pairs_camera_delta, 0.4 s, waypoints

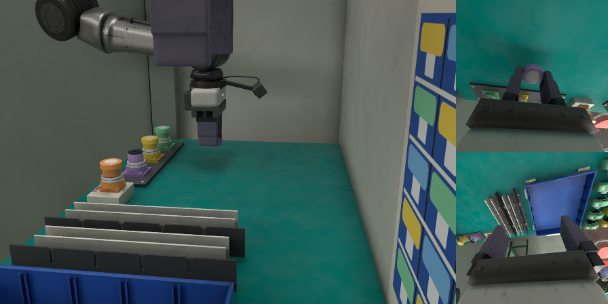R -23 -86 365, 1 96 29, -16 29 -95, 94. L -36 -30 931, 2 96 29, -15 29 -95, 35. Base. Camera 302, -1 -96 -29

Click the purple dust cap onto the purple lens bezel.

R: position x=+0 y=+0 z=+0 rotation rx=-0.1 ry=+0.0 rz=+0.0 | L: position x=-94 y=+0 z=-36 rotation rx=+0.2 ry=+0.1 rz=+0.0 grip=-9 | base forward=+0 left=+0 turn_left=+0.0
